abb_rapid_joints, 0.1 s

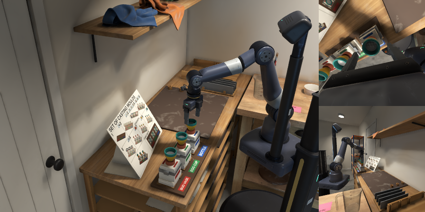R joints -65 30 73 -1 76 49, 268 432 205, 1 0 -100, 27 -96 0, 88. Torso joints 511. Base. Camera -743 1324 1050, 72 -49 -50, -57 -82 -1
MoveAbsJ [-64.5,30.0,73.4,-0.6,76.1,49.3], vmax, fine, tool0;
g_MoveTo 88.4;
Set_torso [511.0];
Set_base [0.0,0.0,0.0];

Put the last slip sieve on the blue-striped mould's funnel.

MoveAbsJ [-66.4,25.2,74.1,-0.6,80.2,51.1], vmax, fine, tool0;
g_MoveTo 110.0;
